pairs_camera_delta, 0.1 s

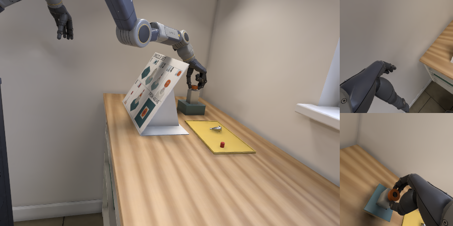R 119 -130 1158, -12 95 30, 93 0 36, 29, tips 16 26 124, 24 71 125, 6 68 125, -10 40 63, -21 39 57. L -467 -340 1062, -11 95 30, -1 30 -95, 96, tips 15 12 123, 21 -106 124, 4 -106 125, -13 -107 122, -28 -104 102. Base. Camera 1184, 12 -95 -30

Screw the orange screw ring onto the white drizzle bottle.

R: position x=+0 y=-1 z=+0 rotation rx=+2.6 ry=-20.9 rz=-6.6 grip=-15 thumb thumb_x=-1 thumb_y=+8 thumb_z=-2 index index_x=-1 index_y=-7 index_z=-1 middle middle_x=+0 middle_y=-3 middle_z=-1 ring ring_x=+0 ring_y=+0 ring_z=-3 little little_x=+1 little_y=+1 little_z=-3 | L: position x=+0 y=+0 z=+0 | base forward=+0 left=+0 turn_left=+0.0
